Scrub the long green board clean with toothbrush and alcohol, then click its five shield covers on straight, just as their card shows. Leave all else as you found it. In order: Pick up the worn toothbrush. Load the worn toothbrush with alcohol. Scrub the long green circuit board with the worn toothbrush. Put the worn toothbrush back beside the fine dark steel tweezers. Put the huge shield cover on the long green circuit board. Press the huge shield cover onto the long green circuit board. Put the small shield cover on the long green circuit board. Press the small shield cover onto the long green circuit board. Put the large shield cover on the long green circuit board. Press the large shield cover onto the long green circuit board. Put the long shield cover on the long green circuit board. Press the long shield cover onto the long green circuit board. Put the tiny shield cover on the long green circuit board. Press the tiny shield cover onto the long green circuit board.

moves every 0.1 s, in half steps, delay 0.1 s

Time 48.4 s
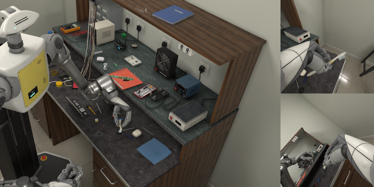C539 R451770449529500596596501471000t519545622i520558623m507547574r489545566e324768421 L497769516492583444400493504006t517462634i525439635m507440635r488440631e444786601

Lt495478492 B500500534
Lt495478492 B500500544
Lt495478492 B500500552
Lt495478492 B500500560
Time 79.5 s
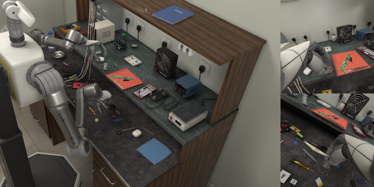C539 R466810597491599511576499565000t518540622i519561624m507548568r488547560e444792492 L459757657538590481427517434026t515470634i525428635m507428635r489428631e346744688

R497554488t501510496 L506474508519530537500
R497540497t501510496 L504482505514520525500
R497524499500498500500t501510496 L503488501509514514500
R497510499t501510496
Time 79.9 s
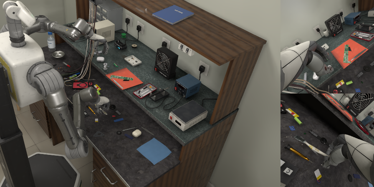C539 R466821593500600500576500565000t518540622i519561624m507548568r488547560e442792491 L459753660509599490412503454026t515470634i525428635m507428635r489428631e355725694

Rt501510496 L497496499501502502500
Rt501510496
Rt501510496
Rt501510496
Rt501510496
Rt501510496
Rt501510496
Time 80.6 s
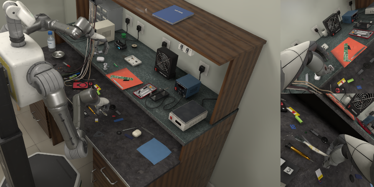C539 R466822593500600500576500565000t518540622i519561624m507548568r488547560e442792491 L459752660506599491410502456026t515470634i525428635m507428635r489428631e356723695

Rt501510496 Li500499500
Rt501510496 Lt499505501i499493502m499505497r500501499
Rt501510496 Lt497517502i497479503m499519483r499514490
Rt501510496 Lt495529501i494469500m499524464r499525472
Rt501510496 Lt495529499i493471497m500515459r500525453
Rt501510496 Lt497522497i497481497m501506469r501513457
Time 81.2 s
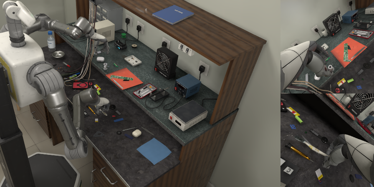C539 R466822593500600500576500565000t518540622i519561624m507548568r488547560e442792491 L459752660506599491410502456044t512488636i522406638m505448614r488445618e356723695

Rt501510496 Li497492497m501500484r501503476
Rt501510496 Lm501500492r501499489
Rt501510496
R500500500t501510496 Lm500500498r500499497
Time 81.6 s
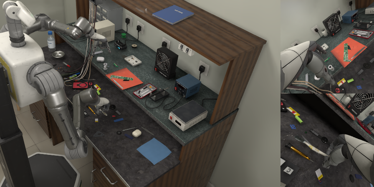C539 R466822593500600500576500565000t518540622i519561624m507548568r488547560e442792491 L459752660506599491410502456071t509509633i517391635m507453582r489458574e356723694

R499506498t501510496 Li500496499
R501514497503500501500t501510496
R500528496506500504500t501510496
R502536495507500506500t501510496
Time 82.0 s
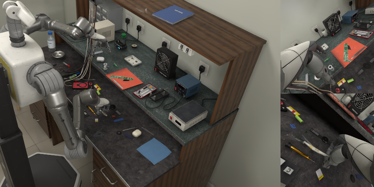C539 R466824593500600501576500565000t518540622i519561624m507548568r488547560e441792490 L459752660506599491410502456072t509510633i516389635m507453580r489457571e356723694

R500532496504500505500t501510496
R499522498t501510496
R499514498t501510496 L499498498
R499508498t501510496
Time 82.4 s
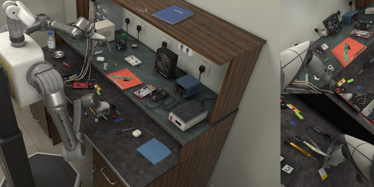C539 R467830593497600504576500565000t518540622i519561624m507548568r488547560e440792487 L459752660506599491410502456073t509510633i516388634m507453580r489457571e356723694

Rt500510496
Rt500510496
Rt500510496
Rt500510496 L499498498
Rt500507498i501493497
Rt500502499i500498499
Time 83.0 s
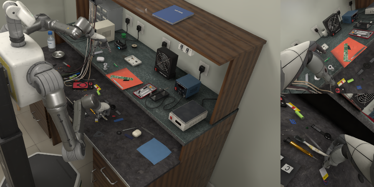C539 R467832593497600504576500565000t518540622i519561624m507548568r488547560e439792487 L459752660506599491410502456073t509510633i516388634m507453580r489457571e356723694

Rt500499500i500501500
hold
Rt500499500i500501500
hold
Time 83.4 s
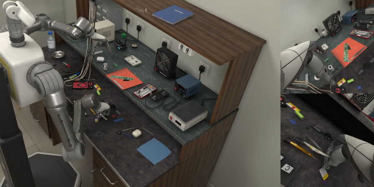C539 R467832593497600504576500565001t518538622i519562624m507548568r488547560e439792487 L459752660506599491410502456073t509510633i516388634m507453580r489457571e356723694

Rt500497500i500503500
Rt499495500i499506500m500499504r500498504
Rt499496500m500498507r500499505
Rt500498500i500502500m500498508r501499506
